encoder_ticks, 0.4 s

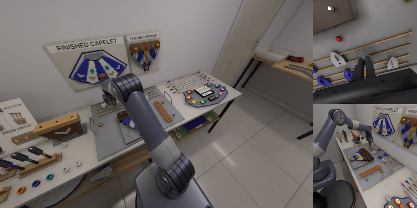R joints -13 55 55 -3 59 15, 680 129 77, 21 1 -98, 2 100 1, 7. Torso joints 468. Base. Camera 13 115 675, 61 -33 -72, -48 -88 0
1906,2672,2671,2019,2715,2215,7,468,0,0,2048

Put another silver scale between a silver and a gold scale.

1924,2504,2930,2018,2627,2200,5,468,0,0,2048
